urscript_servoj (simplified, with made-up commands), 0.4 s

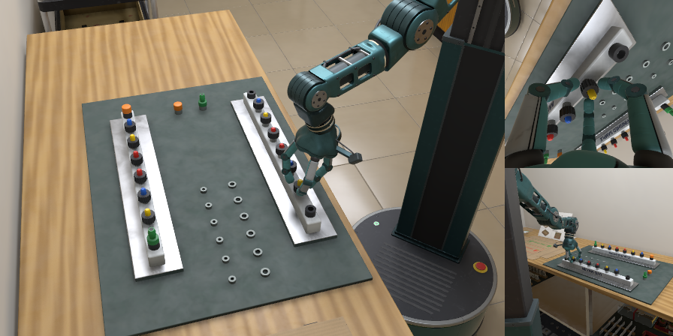R joints 24 45 36 3 -103 7, 557 -210 941, 26 -15 -95, 81 -50 30, 35, tips 0 -26 153, 22 13 152, -22 13 152. Torso joints 840. Base. Camera 1406 199 1804, -64 -40 -66, -54 84 0
servoj([0.4178, 0.7882, 0.6242, 0.0572, -1.8023, 0.1277])
rq_move(195)
set_thumb([0.000, -0.026, 0.153])
set_index([0.022, 0.013, 0.152])
set_middle([-0.022, 0.013, 0.152])
set_torso([0.840])
set_base([0.000, 0.000, 0.0000])

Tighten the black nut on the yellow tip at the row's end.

servoj([0.3902, 0.7827, 0.6325, -0.3379, -1.6830, -0.7840])
set_thumb([0.000, -0.025, 0.152])
set_index([0.022, 0.012, 0.152])
set_middle([-0.023, 0.013, 0.152])
set_base([0.000, 0.000, 0.0001])
